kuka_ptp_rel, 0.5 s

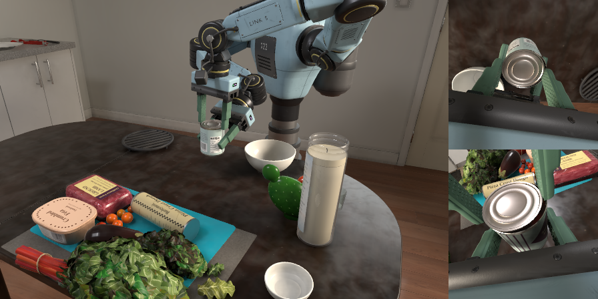R joints 83 -23 -104 81 21 -75 95, 417 284 132, 79 39 -47, 44 -90 0, 64. L joints -41 130 37 112 115 -66 76, 413 287 187, 4 -6 -100, 54 -84 7, 62. Torso joints 186. Camera 704 1031 483, -36 -83 -43, -92 40 0

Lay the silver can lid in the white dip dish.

R: GRIP(54.0)
L: PTP_REL {A1 2.26, A2 -0.10, A3 0.61, A4 -2.38, A5 2.26, A6 -3.90, A7 -2.50}
L: GRIP(51.9)
